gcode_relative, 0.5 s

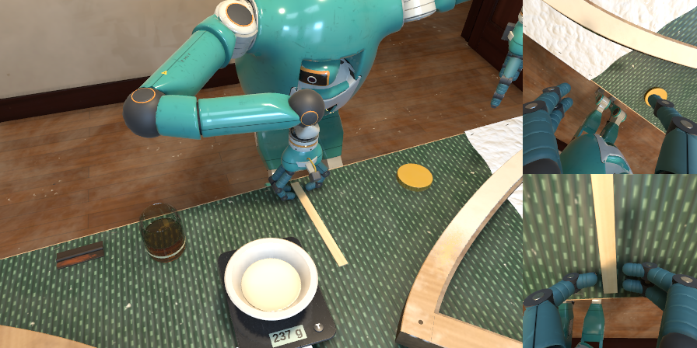R 406 -166 0, 1 -1 -100, 8 -100 1, 32, tips 0 -25 129, 12 24 131, -12 24 130. L 398 297 194, -1 0 -100, 64 -76 -1, 110, tips 0 64 145, 12 -63 147, -12 -62 147. Camera 1010 -420 713, -68 19 -71, 27 96 -1

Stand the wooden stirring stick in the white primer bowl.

T1 G91 G1 X0.0 Y0.0 Z-3.2 A0.0 B0.0 C0.0 S23.1
T1 M100 (thumb) 0.0 4.2 0.5
T1 M100 (index) 0.0 -3.9 0.8
T1 M100 (middle) 0.0 -3.7 0.6
T2 G91 G1 X0.0 Y0.0 Z0.0 A0.0 B0.0 C0.0 S110.0
